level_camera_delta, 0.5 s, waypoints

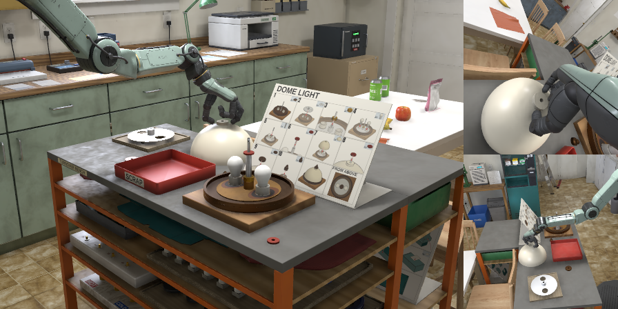R -36 493 1823, -3 100 -2, 100 3 5, 33, tips 21 20 133, 21 93 134, 8 52 89, -14 48 79. Base. Camera 606, 0 31 95, 100 1 0

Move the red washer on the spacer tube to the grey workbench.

R502456485500500500492t501505496i501494496m500500500r500500501 B500500500
